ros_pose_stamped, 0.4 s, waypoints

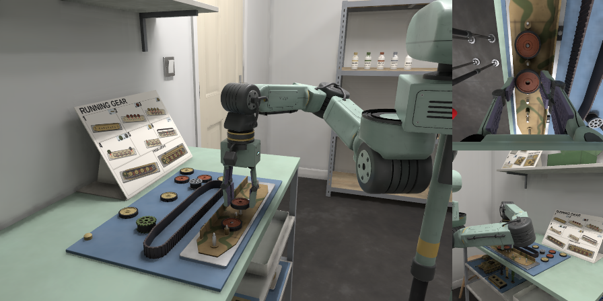R 547 1 64, 0 0 -100, 100 1 0, 47. Base. Camera 302 706 417, 35 -89 -29, -93 -37 -1
pose: {position: {x: 0.5467, y: 0.0007, z: 0.0643}, orientation: {x: 0.704, y: 0.710, z: 0.000, w: 0.000}}
gripper: {position: 0.0471}
base: {forward: 0.0000, left: 0.0000, turn_left: 0.000}

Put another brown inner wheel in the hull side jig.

pose: {position: {x: 0.5475, y: -0.0007, z: 0.0554}, orientation: {x: 0.704, y: 0.710, z: 0.000, w: 0.000}}
gripper: {position: 0.0385}
base: {forward: -0.0001, left: 0.0000, turn_left: 0.000}
